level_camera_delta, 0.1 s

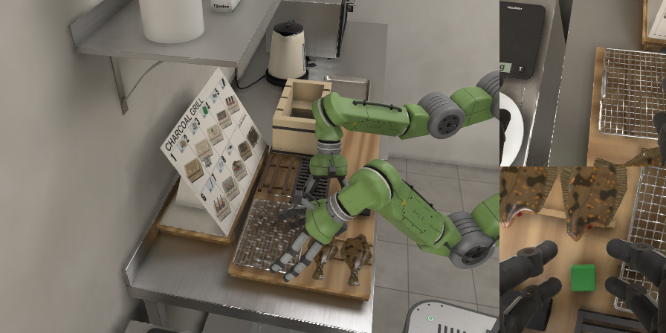R 180 861 901, -1 93 -36, -100 0 3, 40, tips 18 -28 147, 18 28 147, -18 28 147, -18 -28 147. L 60 778 700, -64 76 11, 16 -1 99, 126, tips 18 74 147, 18 -74 147, -18 -74 147, -18 74 147. Base. Camera 1866, -1 62 78, 100 2 0

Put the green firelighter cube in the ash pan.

R500506500500500500500t500500500i500500500m500500500r500500500 L500500500r500500500
